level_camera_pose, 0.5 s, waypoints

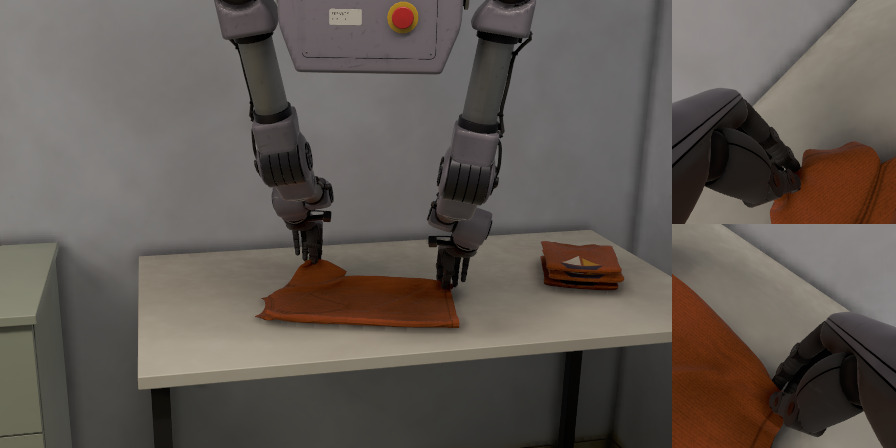R 256 697 1886, -8 99 12, -8 -12 99, 0, tips 16 44 122, 21 59 125, 5 57 125, -11 52 121, -29 53 109. L -45 666 1982, 10 99 12, -21 14 -97, 0, tips 15 -39 125, 21 -53 126, 5 -51 125, -11 -47 121, -28 -48 109. Base. Camera 730, 0 28 96, 100 -1 0
R564674721492599512492488599000t500500500i500500500m500500500r500500500l500500500 L489667745510599512479514403000t500500500i500500500m500500500r500500500l500500500 B500500500

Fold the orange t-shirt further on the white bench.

R564672720490598518492481598000t502522489i499484494m500491496 L488663741512598518478521405000t504467484i498521491m500508495l500499500
